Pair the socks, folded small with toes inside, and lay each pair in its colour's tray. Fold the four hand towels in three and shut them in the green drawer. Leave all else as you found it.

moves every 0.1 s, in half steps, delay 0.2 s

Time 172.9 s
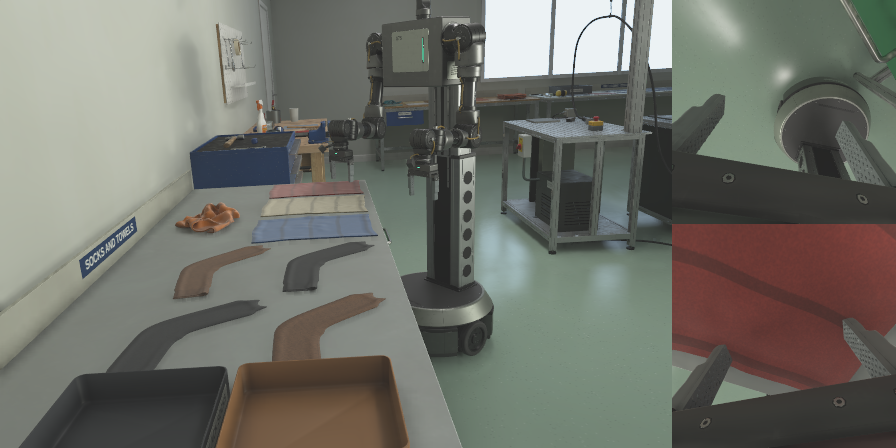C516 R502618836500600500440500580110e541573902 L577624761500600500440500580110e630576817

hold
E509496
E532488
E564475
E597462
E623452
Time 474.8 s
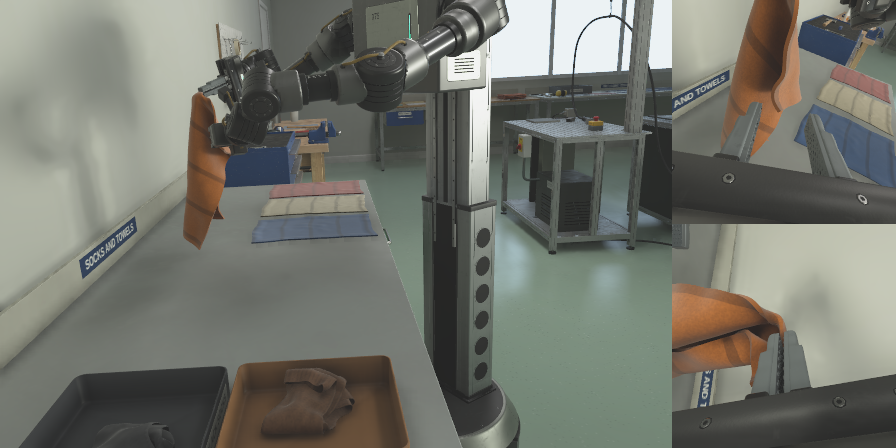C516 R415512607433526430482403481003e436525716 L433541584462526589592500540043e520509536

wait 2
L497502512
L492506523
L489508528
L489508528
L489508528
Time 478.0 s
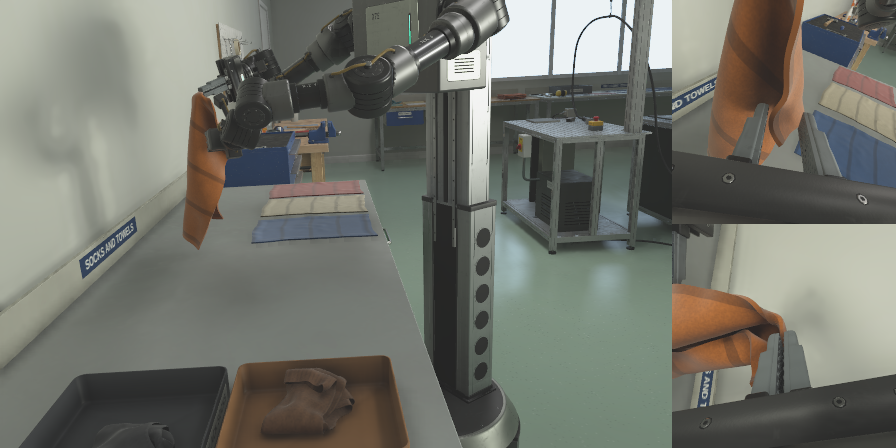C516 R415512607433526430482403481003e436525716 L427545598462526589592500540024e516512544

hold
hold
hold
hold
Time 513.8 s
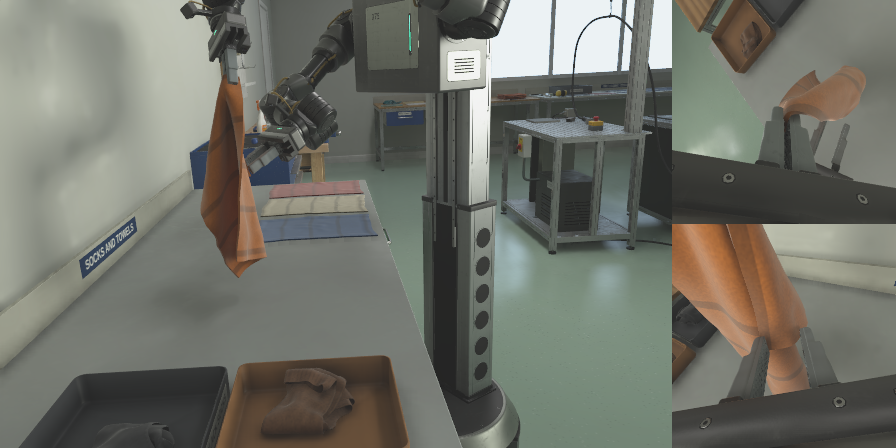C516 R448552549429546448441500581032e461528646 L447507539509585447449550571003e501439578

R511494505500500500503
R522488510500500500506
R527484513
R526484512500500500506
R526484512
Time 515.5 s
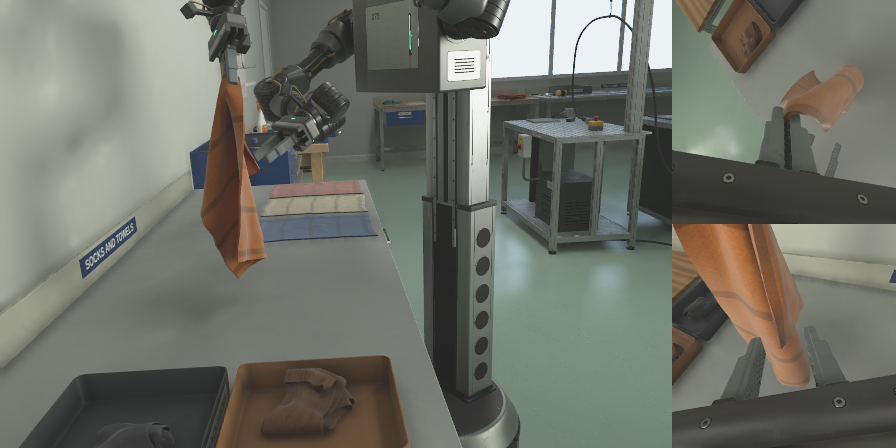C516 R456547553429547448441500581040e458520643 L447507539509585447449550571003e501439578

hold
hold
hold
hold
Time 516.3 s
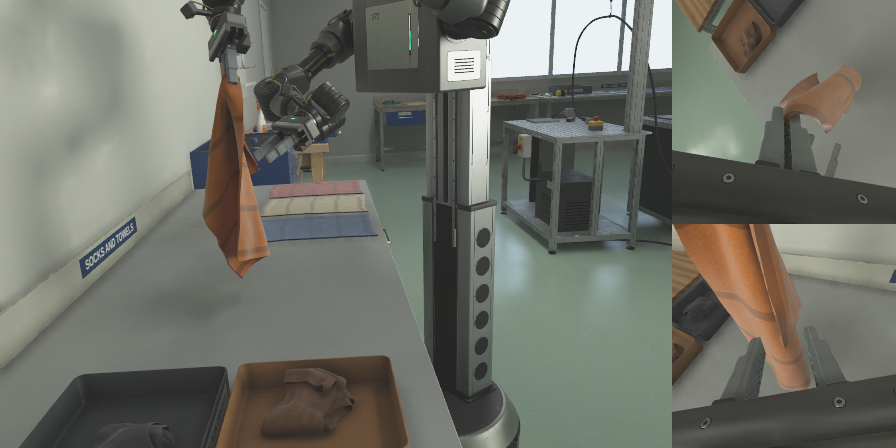C516 R456547553429547448441500581040e458520643 L447507539509585447449550571003e501439578

hold
hold
hold
hold
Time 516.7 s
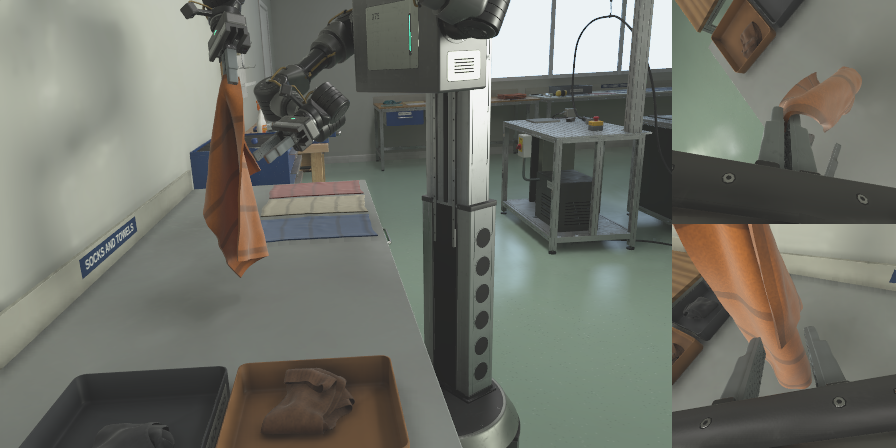C516 R456547553429547448441500581040e458520643 L447507539509585447449550571003e501439578

hold
hold
hold
hold
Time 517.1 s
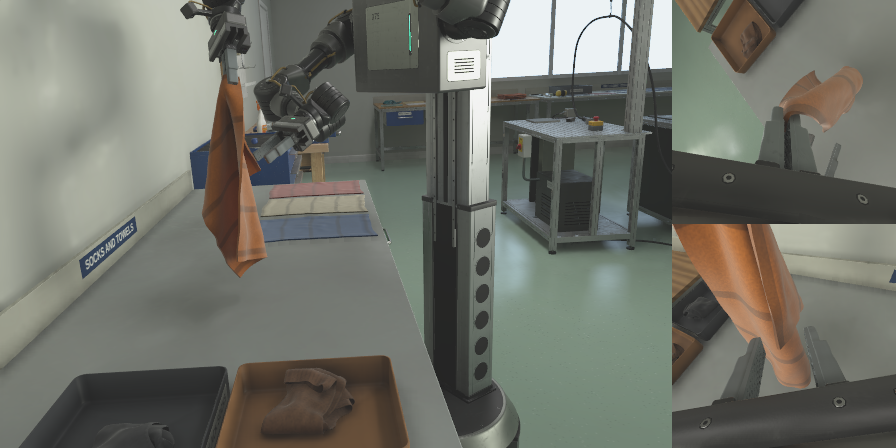C516 R456547553429547448441500581040e458520643 L447507539509585447449550571003e501439578

hold
hold
hold
R497506491
R493512481499500502497
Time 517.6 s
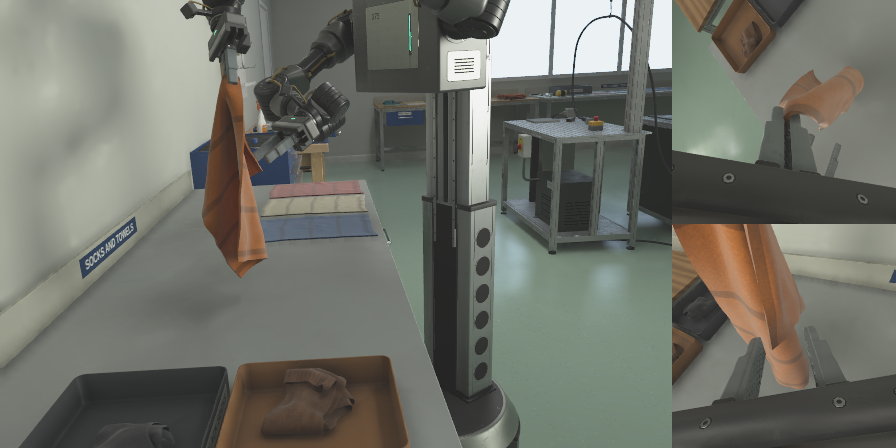C516 R456547553429547448441500581040e458520643 L447507539509585447449550571003e501439578

R490514482
R487512487
R483512489
R483510489500500500497
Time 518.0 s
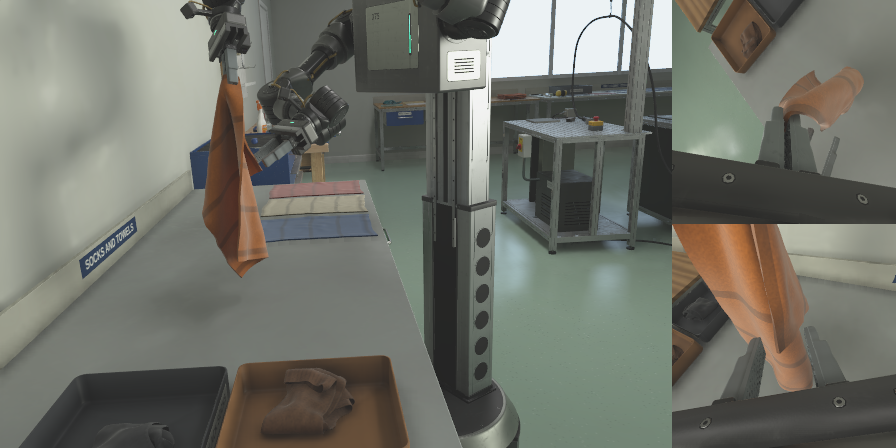C516 R455549550429547448441500581037e461523643 L447507539509585447449550571003e501439578

R483508489
R485508490
hold
R498502499
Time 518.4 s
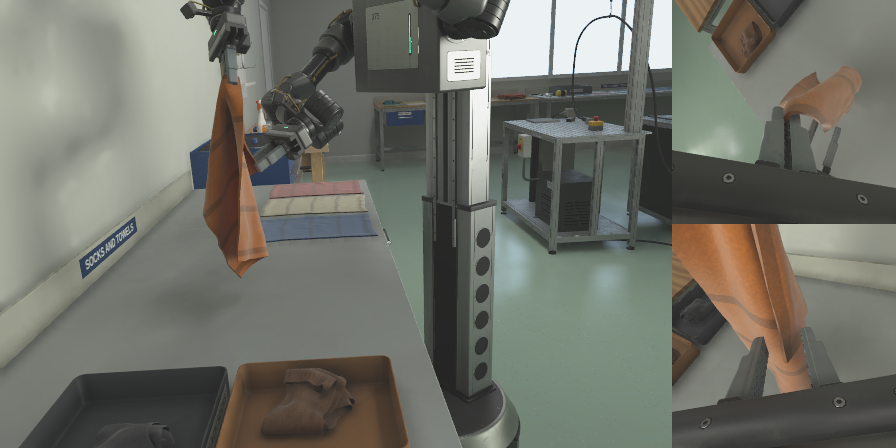C516 R451551548429547448441500581034e463527644 L447507539509585447449550571003e501439578

hold
hold
hold
hold
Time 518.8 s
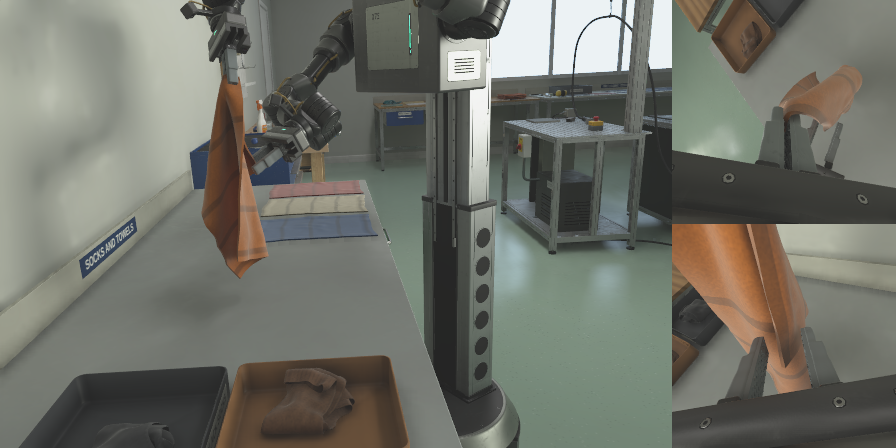C516 R450552547429547448441500581034e464528644 L447507539509585447449550571003e501439578

hold
hold
hold
hold
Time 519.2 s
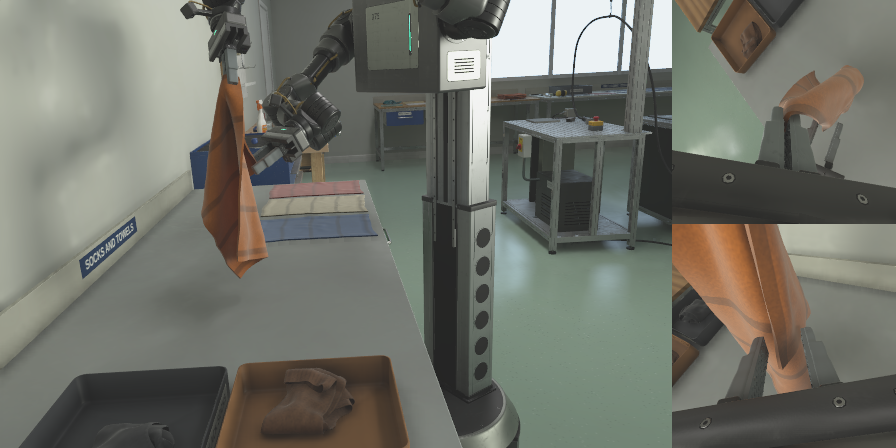C516 R450552547429547448441500581034e464528644 L447507539509585447449550571003e501439578

hold
R500500500
hold
hold
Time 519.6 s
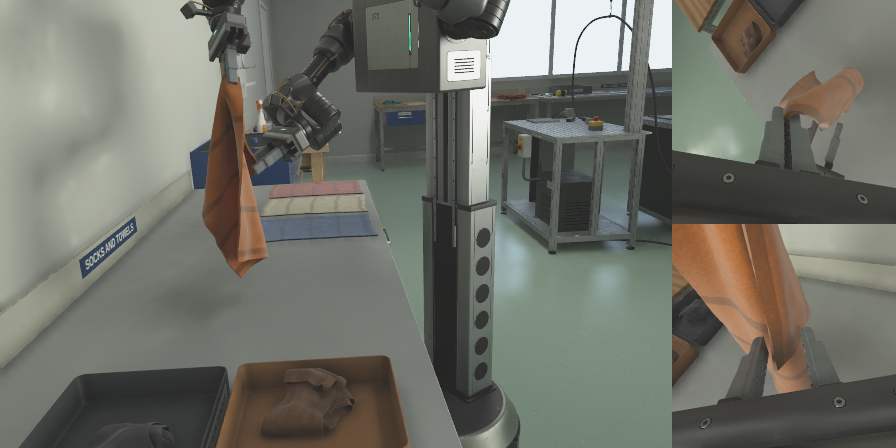C516 R450552547429547448441500581034e464528644 L447507539509585447449550571003e501439578

hold
R500500500500500500486
hold
hold
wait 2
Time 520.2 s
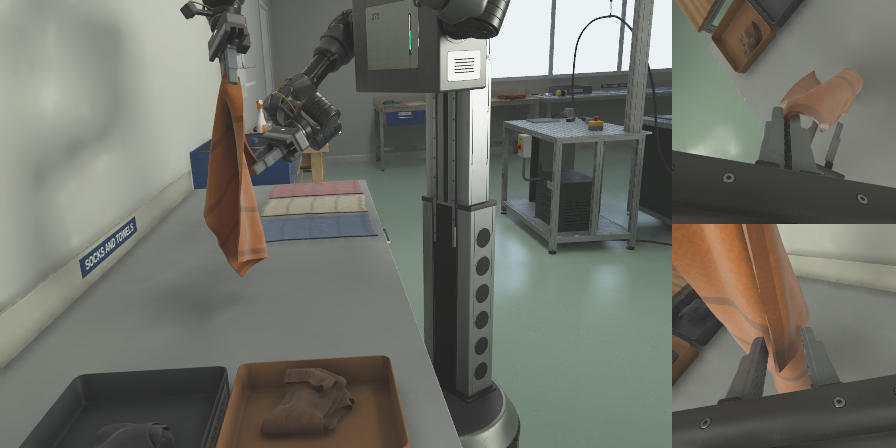C516 R450552547429547448441500581032e464528644 L447507539509585447449550571003e501439578

hold
R502498501500500500490
R502498501500500500490
R500500500500500500495
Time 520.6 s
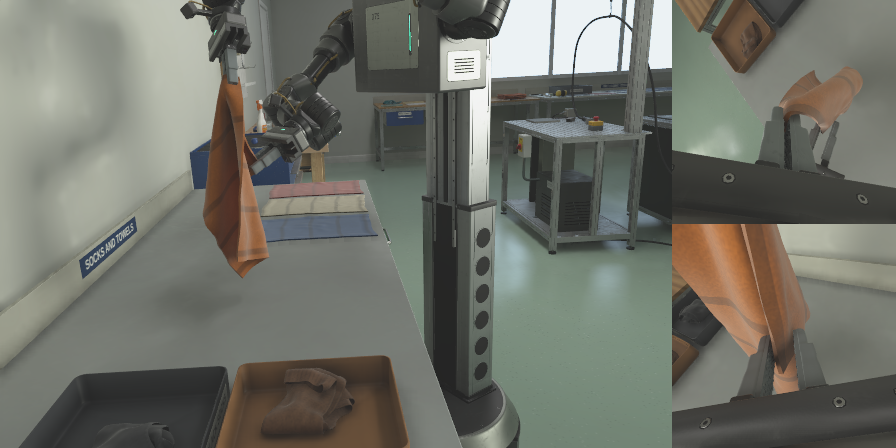C516 R450552547429547448441500581020e464528644 L447507539509585447449550571003e501439578

R500500500500500500495
hold
hold
hold
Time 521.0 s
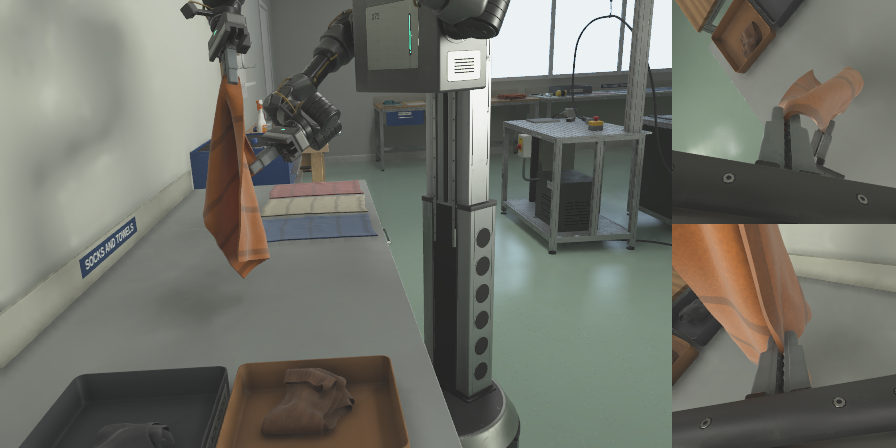C516 R450552547429547448441500581003e464528644 L447507539509585447449550571003e501439578

R500500500500500500490
hold
hold
hold
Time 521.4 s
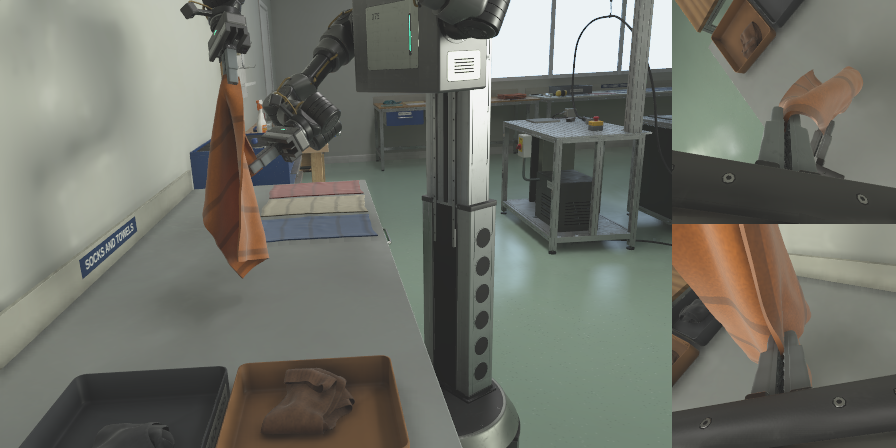C516 R450552547429547448441500581003e464528644 L447507539509585447449550571003e501439578

hold
hold
hold
hold
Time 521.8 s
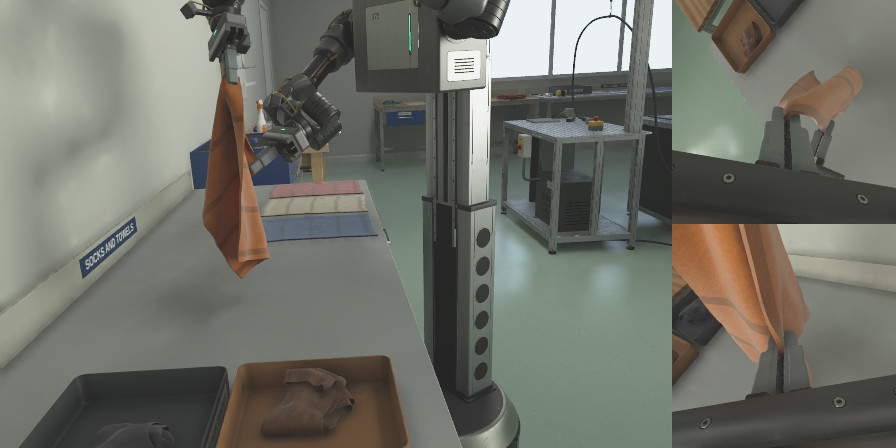C516 R450552547429547448441500581003e464528644 L447507539509585447449550571003e501439578

hold
R489496517506494506500 L501502503496510502500
R477492531511486512500 L499504504493522503500
R470490538515482514500 L498502506492528504500
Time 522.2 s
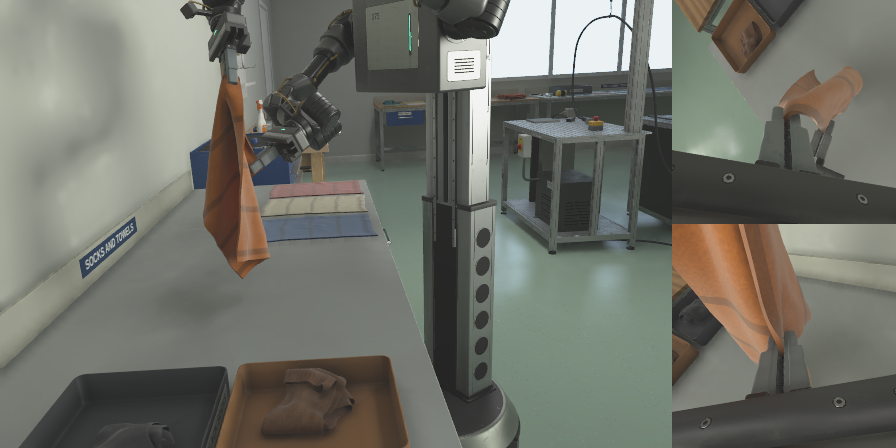C516 R450552547429547448441500580003e464528644 L447507539509584447450550571003e501439578

R472490539516482513500 L497504508492530504500
R471488536516482515500 L497504508492530504500
R472488535516482515500 L497506505493530503500
R474488533516482515500 L497506505493530503500
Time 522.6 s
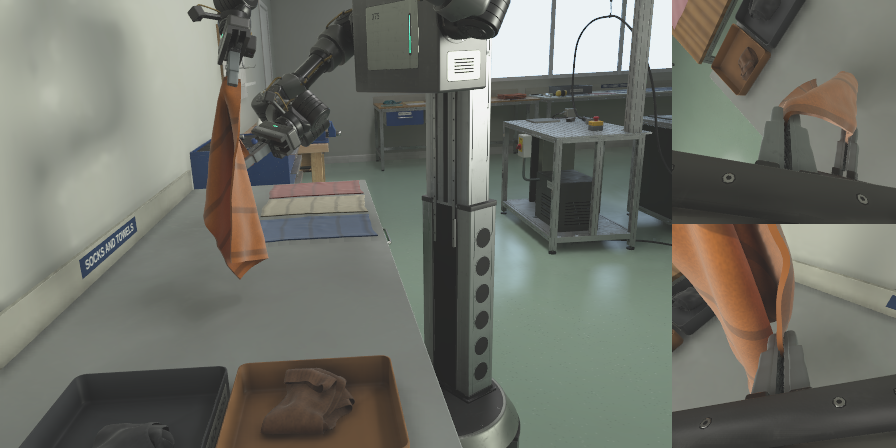C516 R444550555431546444432486572003e455527652 L446508540496581442463553576003e505433571

R474488533515484514500 L497504505493530503500
R474486533515482514500 L498504506492530504500e517478485
R475484531515482514500 L498506506492530504500
R475484531515482514500 L497506508491530503500
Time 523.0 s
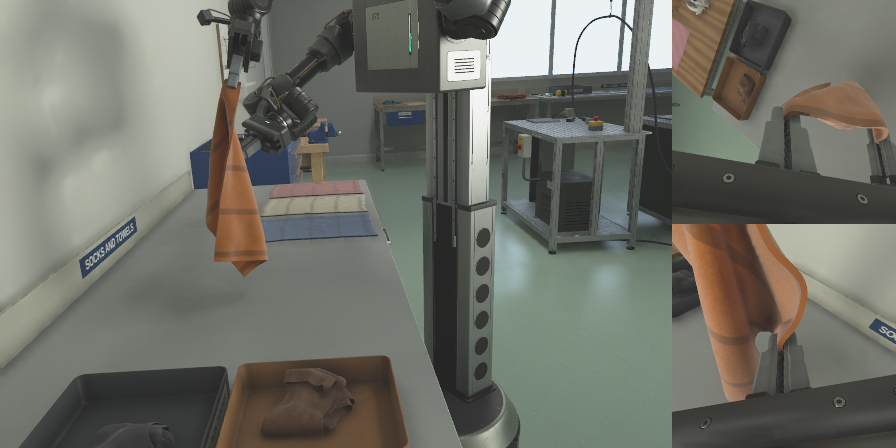C516 R439548561433544440426471561003e448527662 L446510541482578440478556580003e509428566

R476484530515482514500 L497506508492528502500e512498474
R477484528515482514500 L497506505492528502500e513504466
R478486526515482514500 L495508504492530504500
R478484526516484515500 L496508502492530504500
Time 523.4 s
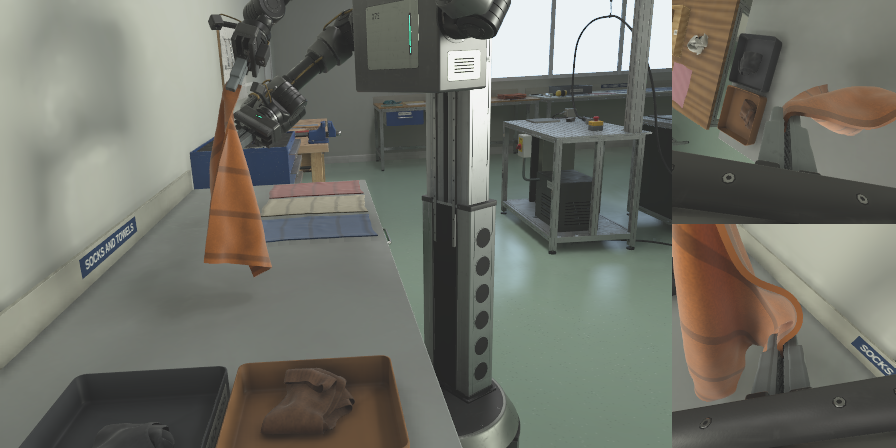C516 R434544568437545437423457547003e444529673 L445511543468574441493561579003e512426563

R479484525516484515500 L497506505491530503500e513506466
R480480523515482514500 L497504505491530503500e513514458
R479482525515482514500 L496506507492530504500
R480480523515482514500 L495508504493528503500
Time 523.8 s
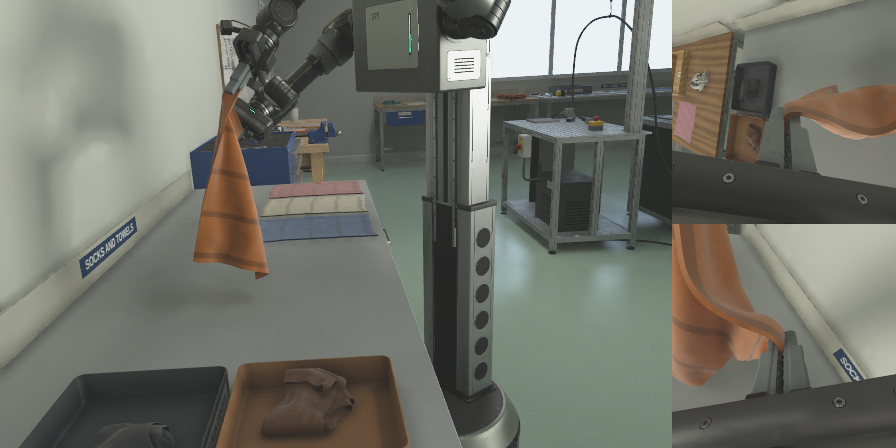C516 R430541572439545435423446535003e444533682 L444512543455570444506565576003e515426556

R480478523515482514500 L497508505492528502500e516516461
R481476521515482514500 L497508505491530503500e520526448
R481478521516484515500e538532486 L496508507492530504500e521524449
R482476520516484515500e539528473 L497508505492530504500
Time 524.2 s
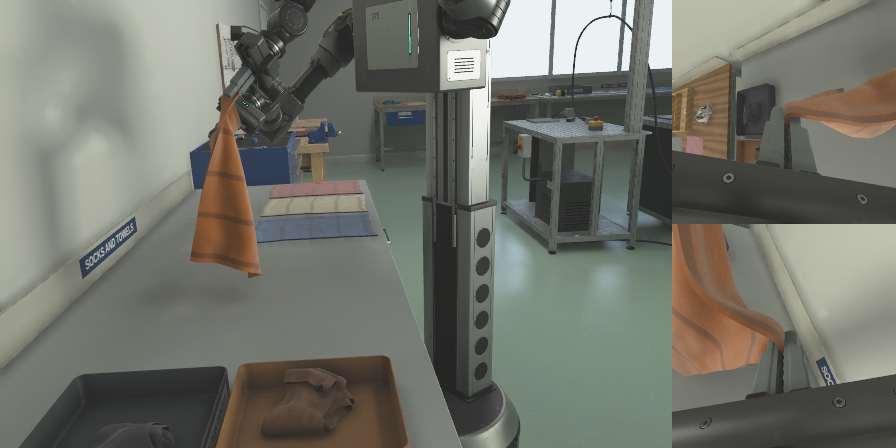C516 R425537578444546431426435517003e449540687 L443514545442565451521570568003e518429548

R482476520517484514500e537522462 L497508505492530504500
R481472521516482515500e529508452 L497508505491530503500
R482474520516482513500e521496442 L496510507491530503500e529530449
R483476518516484513500e505482441 L496510507493530503500e535544439
